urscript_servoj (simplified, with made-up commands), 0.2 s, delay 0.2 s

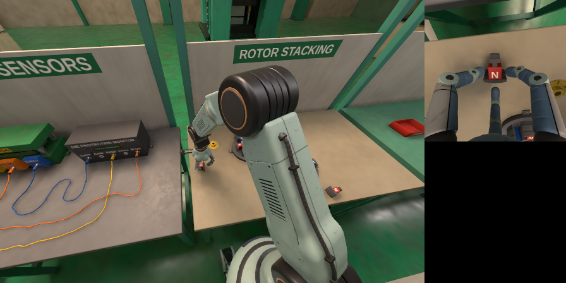R joints -20 35 105 -4 35 61, 452 172 45, 0 0 -100, 80 -61 0, 44, tips 0 -30 146, 26 15 146, -26 15 146. Torso joints 301. Base. Camera 47 196 700, 64 -12 -76, -18 -98 0
servoj([-0.3542, 0.6052, 1.8321, -0.0668, 0.6058, 1.0572])
rq_move(177)
set_thumb([0.000, -0.030, 0.146])
set_index([0.026, 0.015, 0.146])
set_middle([-0.026, 0.015, 0.146])
set_torso([0.301])
set_base([0.000, 0.000, 0.0000])

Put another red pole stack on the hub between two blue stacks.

servoj([-0.3537, 0.6229, 1.8329, -0.0686, 0.5857, 1.0591])
rq_move(197)
set_thumb([0.000, -0.025, 0.146])
set_index([0.019, 0.011, 0.146])
set_middle([-0.022, 0.013, 0.146])
set_base([0.000, 0.000, -0.0002])
